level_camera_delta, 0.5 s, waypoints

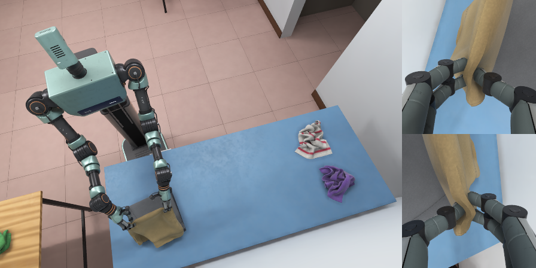R -425 1300 39, 49 77 -40, 16 -53 -83, 1, tips 0 -12 143, 12 5 147, -12 7 145. L -244 1301 121, -4 78 -63, -51 53 68, 3, tips 0 12 142, 12 -8 146, -12 -7 146. Base. Camera 2301, -3 91 40, 100 4 0

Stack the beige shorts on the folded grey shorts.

R465594579516494501499t500522488i500476486m500483491 L466593578512506511497t500479489i500520490m500519489 B500500500
